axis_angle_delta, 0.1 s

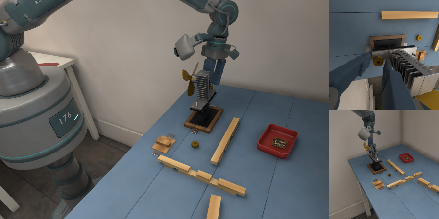R 659 208 933, -19 -15 -97, -58 -78 23, 34. Base. Camera 733 -509 1340, -28 77 -58, 96 25 -12

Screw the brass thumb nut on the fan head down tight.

position: 0.4 -0.2 0.1; rotation: 0.00 0.00 1.00 27.0
base: 0.0 0.0 0.0
